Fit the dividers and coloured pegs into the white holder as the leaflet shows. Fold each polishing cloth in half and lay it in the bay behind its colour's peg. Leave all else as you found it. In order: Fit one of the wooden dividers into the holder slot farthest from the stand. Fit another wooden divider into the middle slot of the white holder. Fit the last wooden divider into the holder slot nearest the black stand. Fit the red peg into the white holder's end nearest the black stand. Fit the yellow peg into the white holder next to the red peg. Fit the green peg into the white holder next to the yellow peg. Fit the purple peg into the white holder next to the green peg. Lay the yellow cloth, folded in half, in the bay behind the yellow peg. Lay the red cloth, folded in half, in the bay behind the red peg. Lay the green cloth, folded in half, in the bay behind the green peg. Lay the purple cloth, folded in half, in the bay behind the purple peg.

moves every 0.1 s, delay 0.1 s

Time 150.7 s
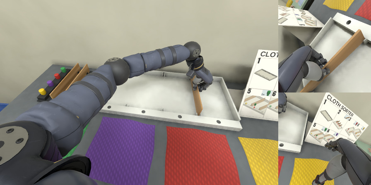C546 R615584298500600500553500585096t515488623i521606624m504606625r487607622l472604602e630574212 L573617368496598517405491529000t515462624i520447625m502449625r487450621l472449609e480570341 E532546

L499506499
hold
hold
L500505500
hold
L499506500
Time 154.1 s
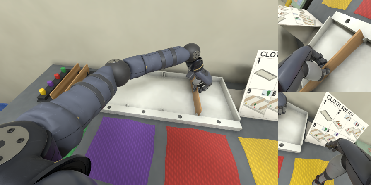C546 R615584299500600500553500585096t515488623i521606624m504606625r487607622l472604602e630574212 L573619368495598518405490530000t516461624i521446625m505448625r488450620l472449609e481571341 E532546

hold
hold
L500504500t504462479i499513494m500510494r501503499
Lt501477490i500503499m500502498r501506496l501501500
Lt499507502i502479504m500482504r502513483l506508493
Lt499533503i503456501m500465504r503514463l510516475
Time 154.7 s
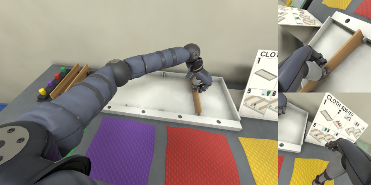C546 R615584299500600500553500585096t515488623i521606624m504606625r487607622l472604602e630574212 L573619368495598518405490530000t515461624i520445625m504447625r488450621l473449609e481571341 E532546

L500502499500500500500t498548500m500454502r502511454l507513459
Lt501537498m502466498r501504461l500503459
L497498501t501525495i501485496r500499480l498496478
Lm502490497r500498491l499497493
Lr500499496l500500499
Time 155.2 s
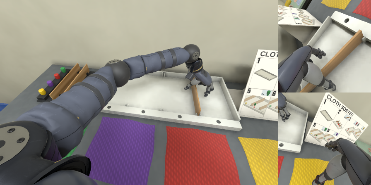C546 R615584298500600500553500585096t515488623i521606624m504606625r487607622l472604602e630574212 L573620368495598518405490530091t515506625i523400626m506400627r490460571l479463562e481571341 E532546

Lr500499497l500500499
Lr500500498
hold
L499497500l500499499
L500494500
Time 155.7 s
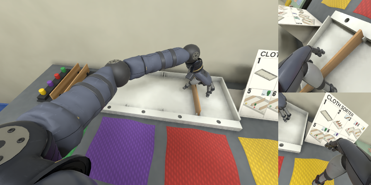C546 R615584298500600500553500585096t515488623i521606624m504606625r487607622l472604602e630574212 L573620368495598518405490530096t515512623i524394624m506394625r490460567l479462561e481571340 E532546

L500489500
L499484499
L498479500e498488503
L497476500t500498501i500502501m500502500e497484504
L490478501t500499501i500501501m500501501
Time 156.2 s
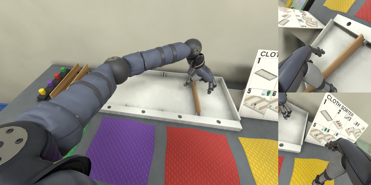C546 R615584298500600500553500585096t515488623i521606624m504606625r487607622l472604602e630574212 L573613368495598518405490530096t515512623i524394624m506394625r490460566l479461560e480568341 E532546

L482483502t500497501i500503501m500502500
L472489503499499499500
L464493505t500497501i500502500m500502500
L458497506t500494502m500502501l500500499
L455499506500499500500t500498500i500497499m500502500
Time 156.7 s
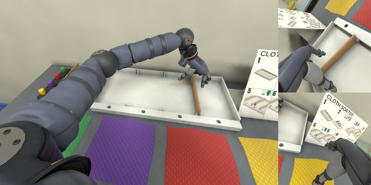C546 R615584298500600500553500585096t515488623i521606624m504606625r487607622l472604602e630574212 L561605369496598517405491529096t515509624i524400626m506396625r490460566l479461560e467565345 E532546

L454500506500498499500t500498500i500499499m500504500
L454500506t500498500i500499499m500504500e456499499
L455500506499499500500i500499499m500504500
L455499506499499500500t500496500m500505500
L454500506499499500500i501496498
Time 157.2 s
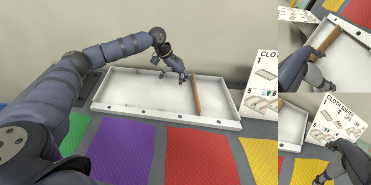C546 R615584298500600500553500585096t515488623i521606624m504606625r487607622l472604602e630574212 L537604373497598517404492527086t515505625i523405627m506401625r490460566l479461559e444566345 E532546

L454499506499499499500t500499500i501493498m500501500
L454500506499499499500t500485501i500501500m500508500r500500498l500499499
L455500506t500496500i500497498m500505500r499500500l500500501
L455500506499499500500i500504498l500500501
L454499506t500502499m500502500r500500501
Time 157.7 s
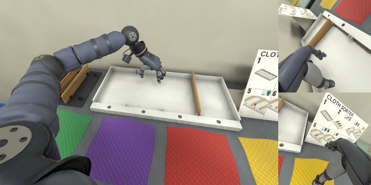C546 R615584298500600500553500585096t515488623i521606624m504606625r487607622l472604602e630574212 L512604376498599516403494525070t515494626i523407628m506410625r490460565l478461559e423566339 E532546

L454499506500499499500t500499499
L455500506500498499500t500498500i500496499m500503500l501500500e469491482
L455500506t501482499i500504501m500511499r500500498l501500498
L454499506499499500500t500496500i500505500m500504500r500501500l501500500
L454500506499499500500i500508500r500500501
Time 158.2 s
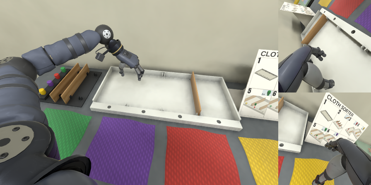C546 R615584298500600500553500585096t515488623i521606624m504606625r487607622l472604602e630574212 L487604379499599516403495523067t515492625i523407626m506414625r490460566l479461560e405562329 E532546

L454500506500499499500t500497500i500501500m500503500r500500501l500499500
L454500507500499499500t500501500i501500500m500501500l499500500
L454500506t500498500i500504500m500503500l499500500
L455499506499499500500l500501500
L455499506499498500500t500497500i500505500m500503500l501500500
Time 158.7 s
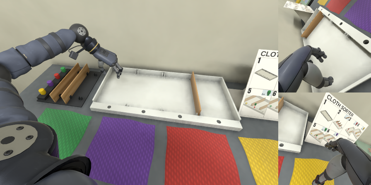C546 R615584298500600500553500585096t515488623i521606624m504606625r487607622l472604602e630574212 L464604382500599515402497521056t515487624i524413626m506419625r490460566l478461559e394559320 E532546

L455500506i500504500
L454500506500499499500t500496500i500504500m500504500
L454500506500499499500t500497500i500505500
L455500506t500496500i500505500m500505500
L456500506499499500500i500505500
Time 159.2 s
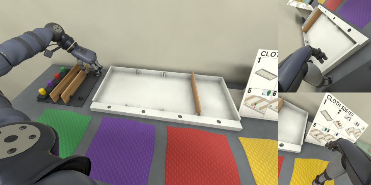C546 R615584298500600500553500585096t515488623i521606624m504606625r487607622l472604602e630574212 L437604386502599514402499519046t515483624i524421626m506423625r490460566l479461559e388555313 E532546

L456500506499498500500t500493499i500504499m500504499r500500499
L462503505t500499500i500503500m500501500r499500500
L470507504500499500500t500495499i500504499m500503499r500500499
L480510503t501484496i499510498m500508498r500499498l500500498
L488511501t499500500i500501500m500500501r501500500l500500501
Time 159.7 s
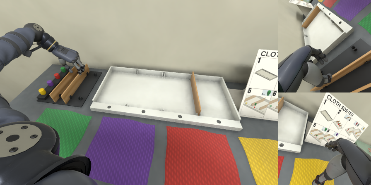C546 R615584298500600500553500585096t515488623i521606624m504606625r487607622l472604602e630574212 L415605389502599514401500517036t515478624i524427625m506428625r490460566l479461559e388555312 E532546

L495509501t500493499i500504500m500503500r500500499l500500499
L499507500t499507502i501497501m500498501r500500501l500500501
L500504500500500500500
Lr500500501
Lm500499501
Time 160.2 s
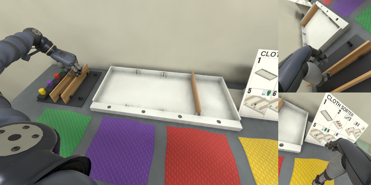C546 R615584298500600500553500585096t515488623i521606624m504606625r487607622l472604602e630574212 L412609389502599514401500516028t515474624i524431625m506431625r490460565l479461559e388556313 E532546

hold
Li500501500
L500502500m500501500
L500505500t500499500
L500509500t501496500m500503499
L500513500t500499500i500501500m500502500
L501515500t501495499i499502500m500503499
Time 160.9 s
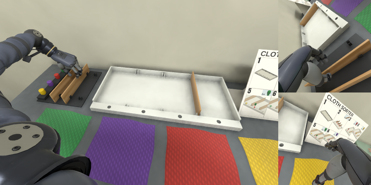C546 R615584298500600500553500585096t515488623i521606624m504606625r487607622l472604602e630574212 L412612389502599513401500516029t515475624i524431625m506431625r490460566l478461559e389556313 E532546

L501515500t500500501i500501500m500501500
L500511500t500496500i500501500m500502500
L500508500t500501500m500500501
Lt500501500i500501500
L500501500
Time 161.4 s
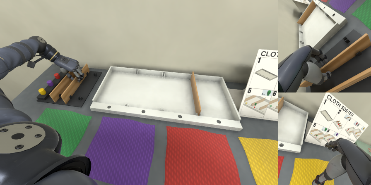C546 R615584298500600500553500585096t515488623i521606624m504606625r487607622l472604602e630574212 L412618389502599513401500517023t515471624i524433625m506434625r490460566l478461559e389558314 E532546

Lt500499500i500501500m500503499
Lt500495500i500504500m500506499
hold
Lt500496500i500504500m500504500
Lt500496500i500504500m500504500
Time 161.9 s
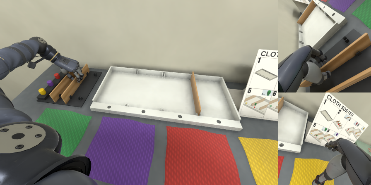C546 R615584298500600500553500585096t515488623i521606624m504606625r487607622l472604602e630574212 L412619389502599514401500517016t515469624i524437625m506439625r490460566l478461559e389558314 E532546

Lt500496500i500504500m500504500
Lt500496500i500504500m500504500
Lt500496500i500504500m500504500
Lt500496500i500504500m500504500
Lt500496500i500505500m500504500
